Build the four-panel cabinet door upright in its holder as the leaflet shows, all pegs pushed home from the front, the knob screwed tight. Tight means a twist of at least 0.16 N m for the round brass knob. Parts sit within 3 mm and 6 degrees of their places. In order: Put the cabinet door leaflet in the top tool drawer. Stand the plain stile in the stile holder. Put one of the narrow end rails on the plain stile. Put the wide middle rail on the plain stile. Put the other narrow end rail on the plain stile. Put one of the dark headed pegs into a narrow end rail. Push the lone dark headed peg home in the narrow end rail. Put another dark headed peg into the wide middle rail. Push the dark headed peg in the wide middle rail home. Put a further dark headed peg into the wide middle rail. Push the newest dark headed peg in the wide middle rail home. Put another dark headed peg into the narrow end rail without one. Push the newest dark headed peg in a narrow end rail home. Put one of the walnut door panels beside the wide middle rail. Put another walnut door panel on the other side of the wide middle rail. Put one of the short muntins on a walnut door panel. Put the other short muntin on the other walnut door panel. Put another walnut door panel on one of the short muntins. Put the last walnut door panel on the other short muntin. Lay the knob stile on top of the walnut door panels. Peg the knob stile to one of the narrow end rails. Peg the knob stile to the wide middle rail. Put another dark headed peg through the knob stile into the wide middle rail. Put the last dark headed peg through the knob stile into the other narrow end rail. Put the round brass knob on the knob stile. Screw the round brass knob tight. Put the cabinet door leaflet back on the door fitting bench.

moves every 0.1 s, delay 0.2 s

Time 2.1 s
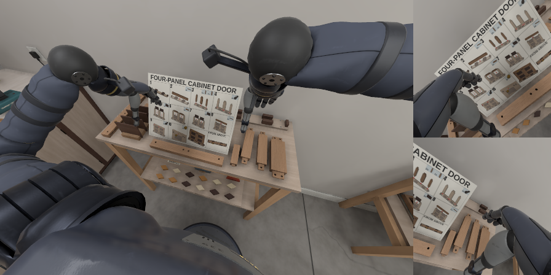C552 R530568324500600500544500590096t515488623i521606624m504606625r487607622l472604602e595521274 L449582344500600500456500410096t515512623i521394624m504394625r487393622l472396602e377576291 E525552

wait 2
L501499501
L501499503500499499500
L502498505e502503505
L503497507501499498500e505504507
L505497510501499498500e504503508
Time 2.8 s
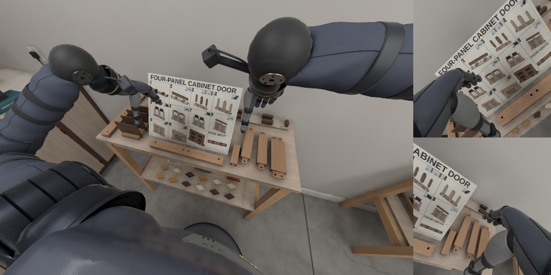C552 R530568324500600500544500590096t515488623i521606624m504606625r487607622l472604602e595521274 L449582345501600500457500410096t515512623i521394624m504394625r487393622l472396602e377576292 E525552

L505497511501499498500e506502510
L506495512501498498500e506502512
L506494514502497498500e507501513
L507493516502497498500e507500514
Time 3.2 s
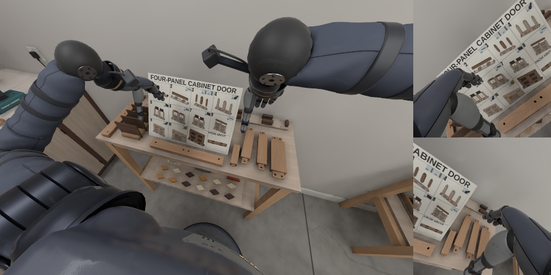C552 R530568324500600500544500590096t515488623i521606624m504606625r487607622l472604602e595521274 L451581349504600501458503409096t515512623i521394624m504394625r487393622l472396602e379577295 E525552

L508492517502498497500e509500515
L508491517502498498500e508499515
L507490517503497498500e509497515
L507489518503497498500e509495515
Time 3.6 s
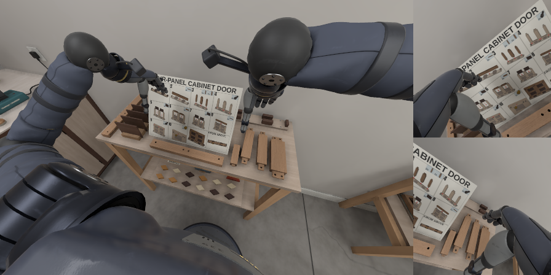C552 R530568324500600500544500590096t515488623i521606624m504606625r487607622l472604602e595521274 L454577357507600504462506408096t515512623i521394624m504394625r487393622l472396602e382577301 E525552

L507488518503497499500e509494516
L507487518503496500500e508492516
L506487518503496500500e507491514
L505487517503496500500e506490512
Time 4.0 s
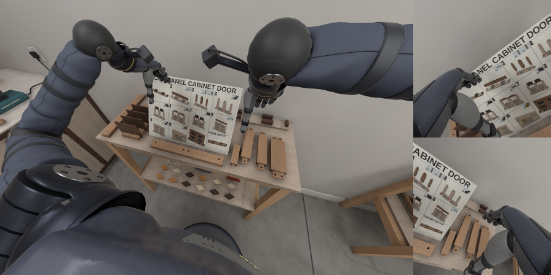C552 R530568324500600500544500590096t515488623i521606624m504606625r487607622l472604602e595521274 L458572365508599508467510406096t515512623i521394624m504394625r487393622l472396602e386574308 E525552

L504486516504496500500e506490511
L503486514504496500500e506489510
L502487513503496500500e504489508
L501488512503497500500e503489506
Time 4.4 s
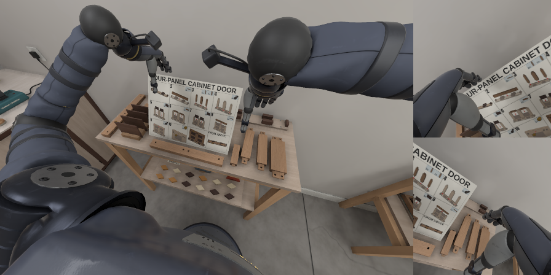C552 R530568324500600500544500590096t515488623i521606624m504606625r487607622l472604602e595521274 L460567372507599513472515405096t515512623i521394624m504394625r487393622l472396602e389570314 E525552

L500489511503497501500e502490505
L499490509503497501500e502490504
L499491508503497501500e501492503
L499493506502498500500e501494502
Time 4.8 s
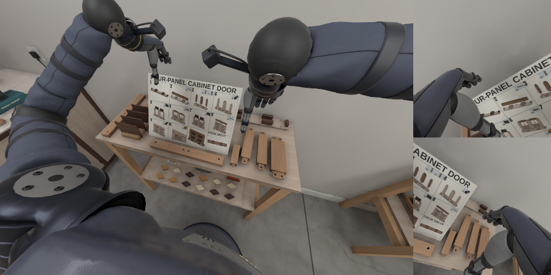C552 R530568324500600500544500590096t515488623i521606624m504606625r487607622l472604602e595521274 L460562378505598517477518404096t515512623i521394624m504394625r487393622l472396602e391565318 E525552

L499495504501498500500e501496502
L500497502
hold
hold
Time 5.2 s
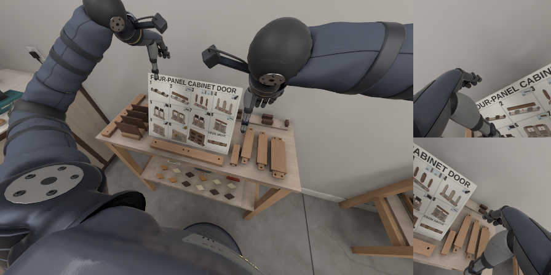C552 R530568324500600500544500590096t515488623i521606624m504606625r487607622l472604602e595521274 L459559380504598520480521404096t515512623i521394624m504394625r487393622l472396602e392562319 E525552

hold
L501500507499495500500
L502499516497489499500
L505499525495483499500
L506499531494477499500
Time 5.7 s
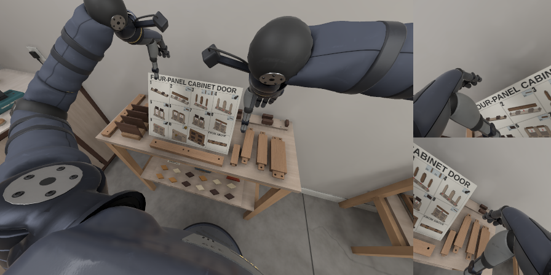C552 R530568324500600500544500590096t515488623i521606624m504606625r487607622l472604602e595521274 L460559382504598520483520403096t515512623i521394624m504394625r487393622l472396602e394563321 E525552

L507498536493473499500
L507498539493471499500
L507498537493473499500
L506498532494476499500
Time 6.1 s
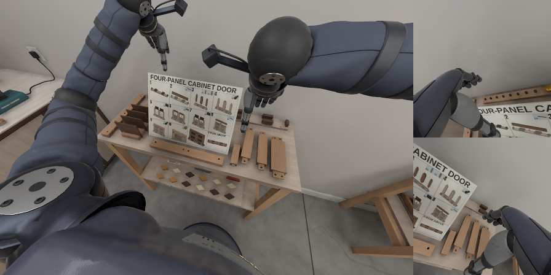C552 R530568324500600500544500590096t515488623i521606624m504606625r487607622l472604602e595520274 L462558396501600509521509403096t515512623i521394624m504394625r487393622l472396602e416561335 E525552

L504499524496481500500
L502499517498486501500
L501499509499493500500
L500499503500498500500
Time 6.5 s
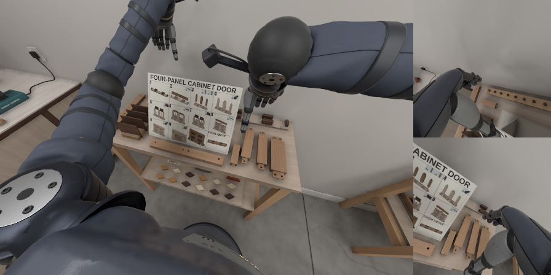C552 R530568324500600500544500590096t515488623i521606624m504606625r487607622l472604602e595520274 L464557408500600501549501413096t515512623i521394624m504394625r487393622l472396602e429556340 E525552

hold
hold
E502500
E518496
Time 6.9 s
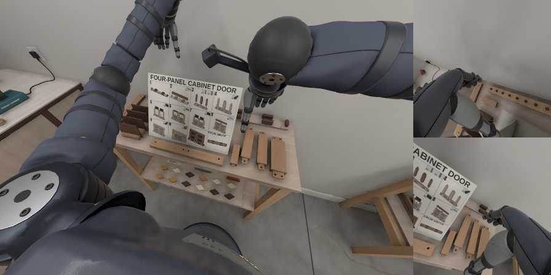C552 R530568324500600500544500590096t515488623i521606624m504606625r487607622l472604602e595521274 L464557410500600500555500416096t515512623i521394624m504394625r487393622l472396602e432555341 E525552

E547489
E581482
E608476
E620473
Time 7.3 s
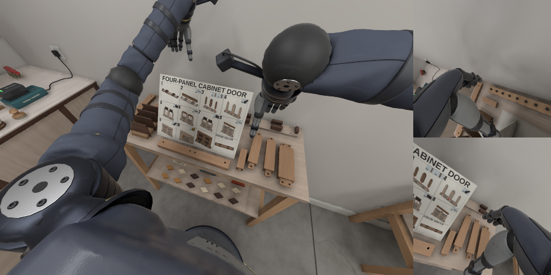C551 R540569320500600500554500584096t515488623i521606624m504606625r487607622l472604602e599521262 L485558413500600500545500411096t515512623i521394624m504394625r487393622l472396602e445555348 E532550

E614474
E591480
E556488
hold
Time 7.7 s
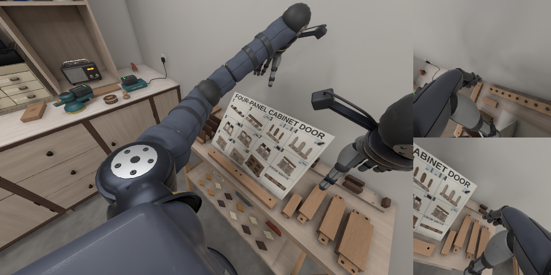C544 R577571288500600500587500549096t515488623i521606624m504606625r487607622l472604602e602523209 L572560396500600500497500400096t515512623i521394624m504394625r487393622l472396602e507557358 E560544

hold
hold
hold
hold
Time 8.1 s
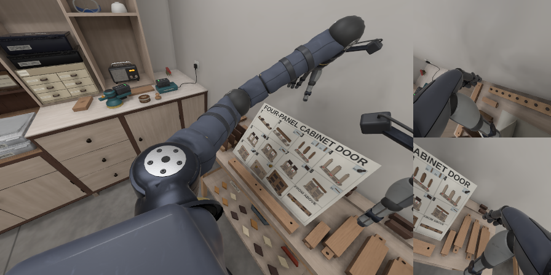C543 R584571276500600500593500536096t515488623i521606624m504606625r487607622l472604602e598524195 L595560384500600500483500401096t515512623i521394624m504394625r487393622l472396602e524558355 E568542

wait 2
Lr500502500
Li501500500m501500500r500520501l501508504
Li502500500r501551487l503537506
Li502500500m502500500r502562457l507561486
Lr502541448l506553460
Lr502514463l504526456
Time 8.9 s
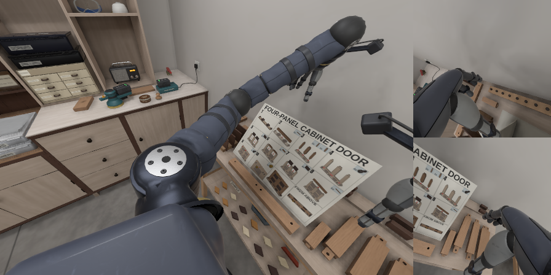C543 R584571276500600500593500536096t515488623i521606624m504606625r487607622l472604602e598524195 L595560384500600500483500401096t515512623i522395624m505394625r488433616l474421609e524558355 E568542

Lr501501487l500503474
Ll500500492
L500500499t500496501i501507501m500504500r500500496l501499495
L501503494498505501500t500488501i501515501m500512500
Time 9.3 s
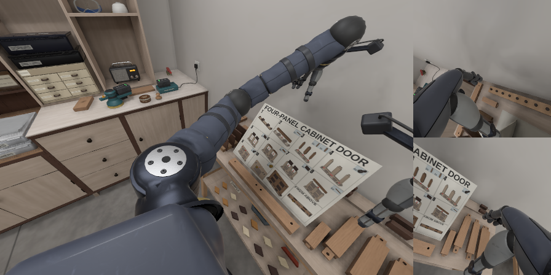C543 R584571276500600500593500536096t515488623i521606624m504606625r487607622l472604602e598524195 L595560384500600500483500401096t515512623i523394624m506394625r490460570l478461564e524558355 E568542

L501506489496510502500i500514501m500512500
L502508484495515503500t500487500i500511500m500512500l500500499
L503510479494519504500t500488500i500511500m500512500
L503513474493523505500t500487500i500511500m500512500e493502504
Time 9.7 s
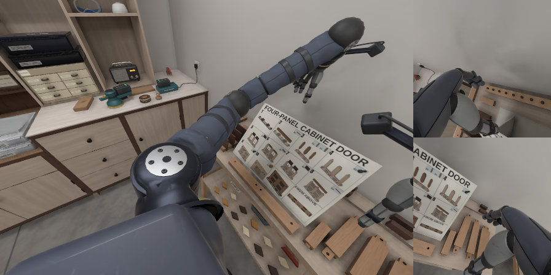C543 R584571276500600500593500536096t515488623i521606624m504606625r487607622l472604602e598524195 L595563379497600496470495405075t515499624i524411626m506407625r490460566l479461560e524560356 E568542

L504514471492526506500t500487500i500511500m500512500e489495506
L504514469491527506500t500489500i500512500m500512500e489491506
L503514469490526506500t500490500i500506500m500512500e493492504
L503513473491523505500t500492500i500506500m500505500
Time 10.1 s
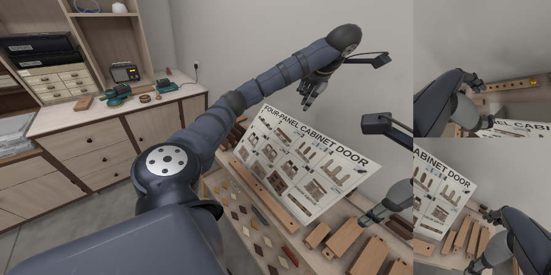C543 R584572276500600500593500536096t515488623i521606624m504606625r487607622l472604602e598524195 L596568368486598489442483420048t515485624i524423626m506420625r490460566l479461560e521560357 E568542

L504511477493520504500t500498500m500504500
L503509481494516503500t500497500
L502506487496511502500t500496499i500503499m500504499e502501499
L501503493498506501500t500498500i500500499m500501500e501497500
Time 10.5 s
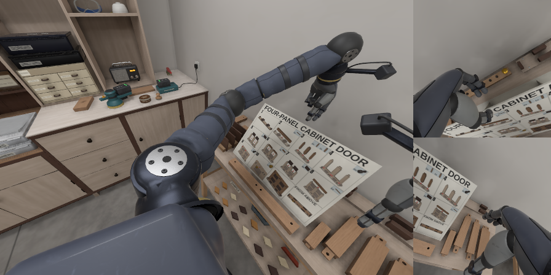C543 R584572276500600500593500536096t515488623i521606624m504606625r487607622l472604602e598524195 L597574357474595484421470446033t515477624i524431626m506429625r490460566l479461560e520559357 E568542

Li500499500
hold
hold
L496509498t500496500i500504500m500504500
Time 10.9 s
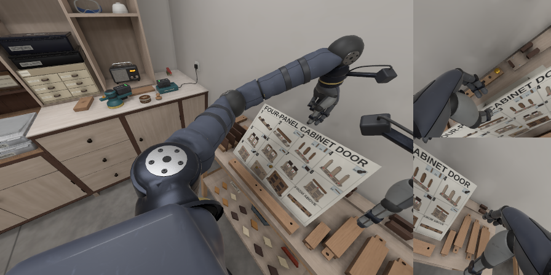C543 R584572276500600500593500536096t515488623i521606624m504606625r487607622l472604602e598524195 L597575354471594484418467453030t515475624i524431625m506431625r490460566l479461560e521560357 E568542

L491517495499500501500t500495500i500505500m500505500
L490520495i500505500m500505500
L491518495t500496499m500502499
L494511497t501489497i499506498m500505498r500499498l500500498
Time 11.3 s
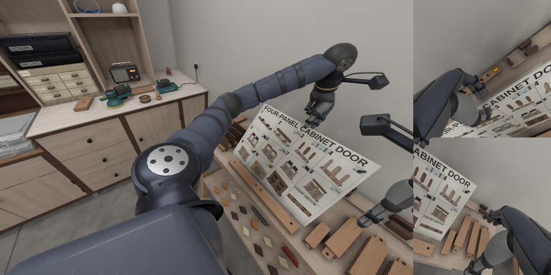C543 R584572276500600500593500536096t515488623i521606624m504606625r487607622l472604602e598524195 L594581353471594483418466454021t515471624i524435625m506436625r490460566l479461560e517563359 E568542

Lt500498499i500502499m500502499r500499500l500501500
Lt500494498i499504499m500504499r500500498l500500499
Lt499506502i500497501m500498501r500500501l500500501
L500500499t500500501i500499500m500500501l500499500
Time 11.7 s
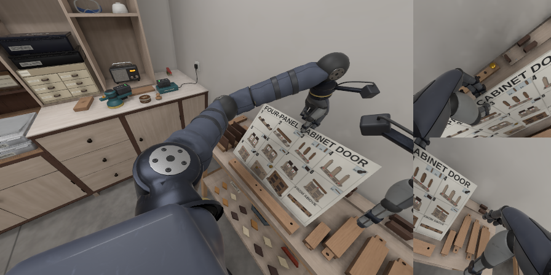C543 R584572276500600500593500536096t515488623i521606624m504606625r487607622l472604602e598524195 L593584352471594483418466454011t516465623i523439624m506439624r490459565l479461559e515565359 E568542

Lt500501502i501502501m500502501l500500501
Lt500497501i500503501
Lt500497500i500503500m500504500
Lt500495500i500505500m500504500
Lt500495500i500505500m500504500
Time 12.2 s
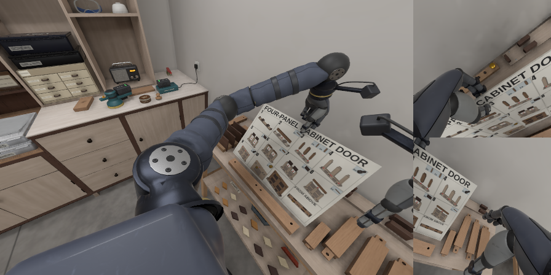C543 R584572276500600500593500536096t515488623i521606624m504606625r487607622l472604602e598524195 L593584352471594483418466454010t515465625i524440626m506441625r490459566l478461560e515565359 E568542

Li500505500m500504500
Lt500496500i500506500m500499500
Lt500496498i499503499m500502499
Lt501487495i498506497m500506497r500500498l501500498
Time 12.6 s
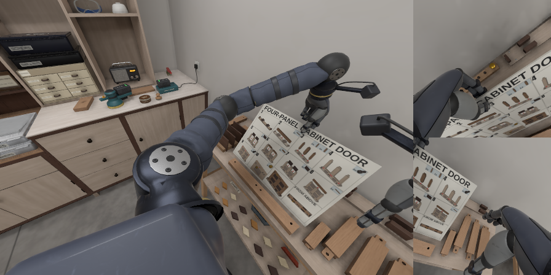C543 R584572276500600500593500536096t515488623i521606624m504606625r487607622l472604602e598524195 L593584352471594483418466454001t515461625i524445626m506445625r490459566l478461560e515565359 E568542

Lt502480491i497510495m499510495r500500497
Lt502479491i498511495m499510495l501500497
Li498512495r500500497
L500497500r500500497l501500497
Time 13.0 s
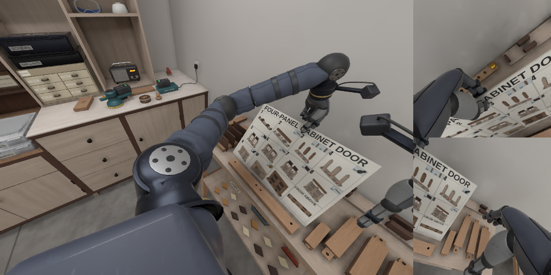C543 R584572276500600500593500536096t515488623i521606624m504606625r487607622l472604602e598524195 L593584352471594483418466454000t515458624i523446625m506445625r490460564l479461558e515565359 E568542

L500495500i497511495
L500495500r500500497l500500498
L500495499l500500498
hold
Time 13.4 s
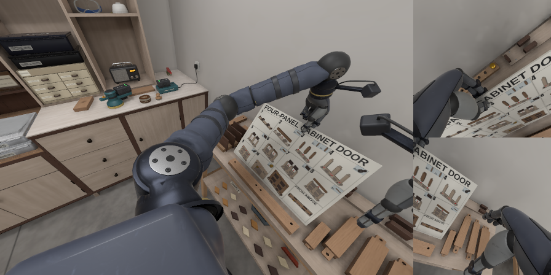C543 R584572276500600500593500536096t515488623i521606624m504606625r487607622l472604602e598524195 L593583352471594483418466454000t515459624i524446625m506446625r491460561l480461555e516565359 E568542

Lr499499498l500499498
L500498500
hold
L498498499t503476489i497513494m500511494r500499499l500499499
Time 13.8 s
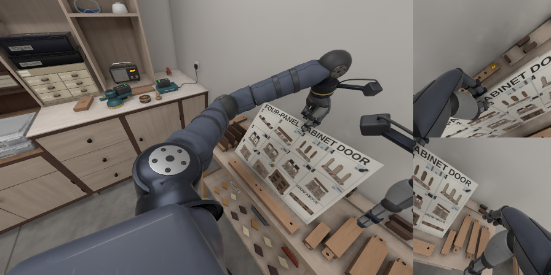C543 R584572276500600500593500536096t515488623i521606624m504606625r487607622l472604602e598524195 L593582352471594483418466454000t515459624i524446625m506446625r490459558l479460552e516564359 E568542

L490494494501500498500t504473487i496515494m500512494
L483490490502500496500t504473486i496515493m499513493r500499499l500499499e481496508
L478489488503500496500r500499499e475491510
L476489487503500496500e475492509
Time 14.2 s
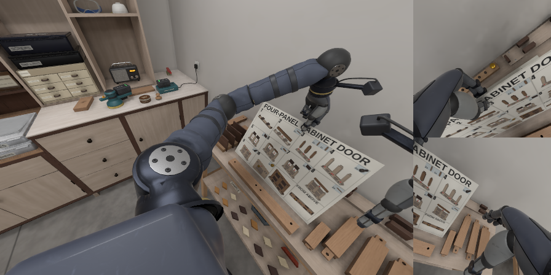C543 R584572276500600500593500536096t515488623i521606624m504606625r487607622l472604602e597524195 L590581350473595484417468453000t515458624i522446625m508446625r490458557l478459551e514564360 E568542

L478488486502500496500
L481485488502500496500
L488476492
L495468497e502479501
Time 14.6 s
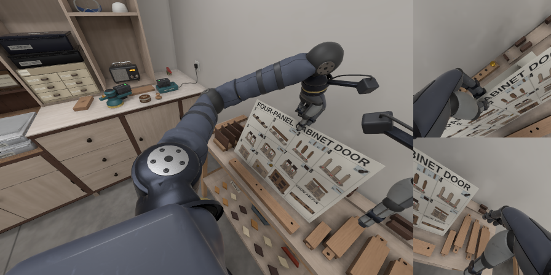C543 R584571276500600500593500536096t515488623i521606624m504606625r487607622l472604602e598524195 L580574344480597489415477452000t515458623i521446625m507446624r490458556l478459551e503560364 E568542

Re500498500 L500464499e503470499
L500463500e503468498
L499463499e502470497
L500463499e501470496
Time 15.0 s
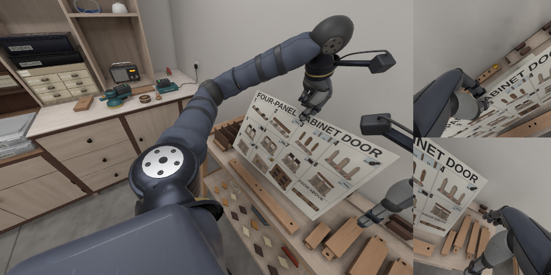C543 R584572276500600500593500536096t515488623i521606624m504606625r487607622l472604602e598524195 L579563344480597489415477452000t515458623i521446625m507446624r490458556l478459551e503553364 E568542

L500466500e501471495
L500470500e499475495
L500482499e498486497
L500493499
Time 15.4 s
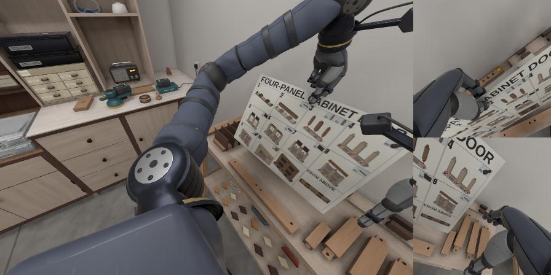C543 R584572276500600500593500536096t515488623i521606624m504606625r487607622l472604602e598524195 L579546344480597489415477452000t515458623i521446625m507446624r490458556l478459551e504537361 E568542

hold
hold
Lt503473487r500499500 E492500
E470502
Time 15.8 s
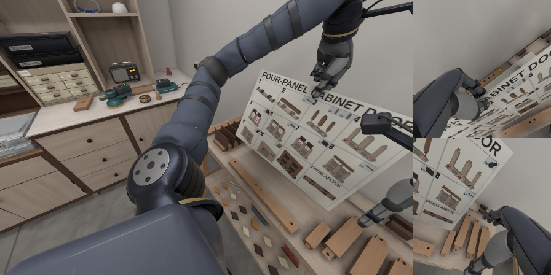C543 R584572276500600500593500536096t515488623i521606624m504606625r487607622l472604602e598524195 L579544344480597489415477452000t515458623i521446625m507446624r490458556l478459551e504536361 E568542

E438505
E405509
E379511
E366512
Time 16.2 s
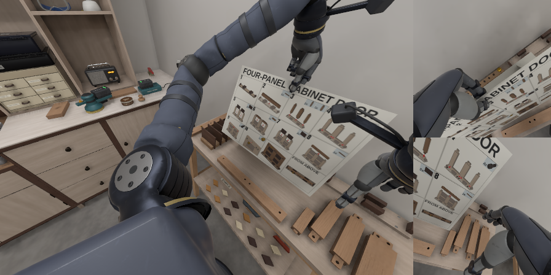C543 R576571289500600500586500550096t515488623i521606624m504606625r487607622l472604602e602523211 L560544355482597486424477439000t515458624i521446625m507446624r490457556l478459551e484536361 E559543

E367512
E382511
E409508
E445505
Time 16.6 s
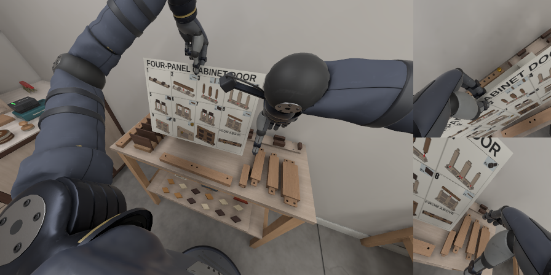C547 R526570324500600500540500592096t515488623i521606624m504606625r487607622l472604602e593522276 L474543368494597478474477406000t515458624i521446625m507446624r490457556l478459551e410534328 E523546

hold
hold
hold
hold
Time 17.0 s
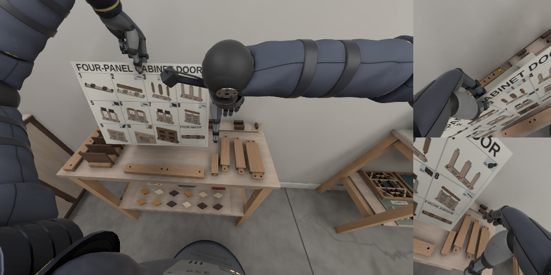C548 R508570328500600500522500597096t515488623i521606624m504606625r487607622l472604602e583522293 L449543361498597477492477403000t515458624i521446625m507446624r490457556l478459551e393534309 E512547

hold
hold
R500499499
R500494499e500496500 L500494500t502473486e500494500
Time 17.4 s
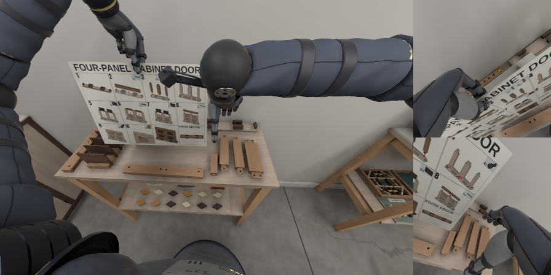C548 R508570328500600500522500598096t515488623i521606624m504606625r487607622l472604602e583522294 L449543361498597477492477403000t515458624i521446625m507447624r490457556l478459551e393534309 E512547

R500486499e500488500 L500485500e500486500
R501480499e500481500 L501478499e500480500
R501478499e500479500 L501477498e500479500
R500481499e500481501 L500480499e499481500
